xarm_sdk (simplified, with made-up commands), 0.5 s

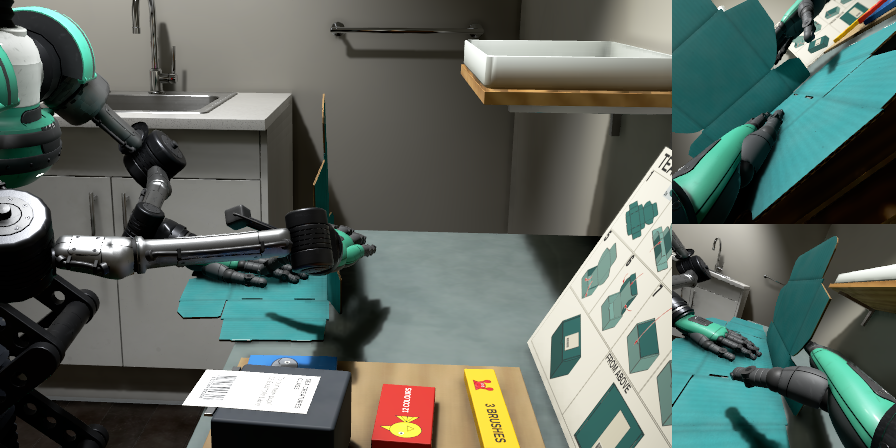R 542 -167 843, -11 49 -87, 38 83 41, 96, tips 86 30 104, 26 143 97, 4 153 102, -18 144 98, -40 123 85. L 437 -10 746, 44 -7 -90, -88 16 -44, 30, tips 55 -104 74, 27 -143 97, 4 -153 102, -18 -145 97, -40 -123 85. Base. Camera 553 -1309 1245, 2 96 -26, 100 -2 1
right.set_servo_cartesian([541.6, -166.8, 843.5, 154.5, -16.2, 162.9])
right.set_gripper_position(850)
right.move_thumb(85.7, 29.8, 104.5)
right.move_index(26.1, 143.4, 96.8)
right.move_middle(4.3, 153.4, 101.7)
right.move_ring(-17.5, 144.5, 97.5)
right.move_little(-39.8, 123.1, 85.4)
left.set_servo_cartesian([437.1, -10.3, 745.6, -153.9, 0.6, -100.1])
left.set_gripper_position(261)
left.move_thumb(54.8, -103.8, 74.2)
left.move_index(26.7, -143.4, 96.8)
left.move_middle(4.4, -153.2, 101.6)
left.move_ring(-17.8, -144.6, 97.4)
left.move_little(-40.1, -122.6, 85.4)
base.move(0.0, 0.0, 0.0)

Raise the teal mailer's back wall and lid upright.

right.set_servo_cartesian([561.7, -169.0, 847.0, 156.0, -0.7, 162.2])
right.move_thumb(84.3, 28.7, 105.5)
right.move_index(26.4, 143.0, 97.3)
right.move_middle(4.8, 153.9, 102.1)
right.move_ring(-17.2, 144.7, 97.8)
right.move_little(-39.8, 123.1, 85.3)
left.set_servo_cartesian([433.8, -8.4, 733.5, -157.0, 1.2, -100.2])
left.set_gripper_position(127)
left.move_thumb(54.9, -103.7, 75.1)
left.move_index(26.6, -135.6, 105.0)
left.move_middle(5.4, -142.7, 112.1)
left.move_ring(-16.9, -141.6, 101.4)
left.move_little(-40.0, -123.4, 84.8)
